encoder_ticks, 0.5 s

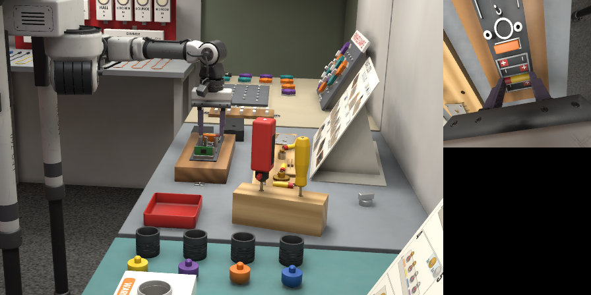R joints -103 91 87 122 -92 -92 71, 545 273 926, 0 0 -100, -100 0 0, 47. Torso joints 649. Base. Camera 719 -1506 1405, -8 96 -28, 100 9 2
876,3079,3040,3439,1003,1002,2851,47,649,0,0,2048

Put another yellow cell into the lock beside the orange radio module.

887,3092,3025,3439,984,996,2840,62,652,0,0,2048
